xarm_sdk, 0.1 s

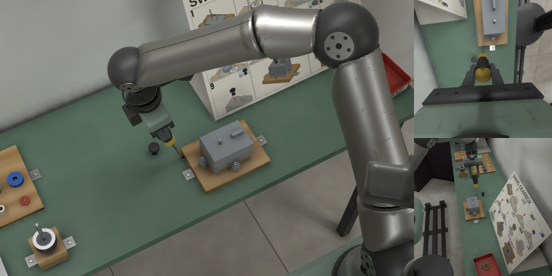R 491 219 170, 0 -19 -98, -100 0 0, 32. Camera -165 480 1331, 44 -25 -86, -47 -88 1
arm.set_servo_cartesian([491.4, 218.6, 170.2, 180.0, -11.2, -90.1])
arm.set_gripper_position(246)

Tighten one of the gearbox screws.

arm.set_servo_cartesian([491.8, 209.1, 167.4, 179.9, -12.9, -90.0])
arm.set_gripper_position(232)
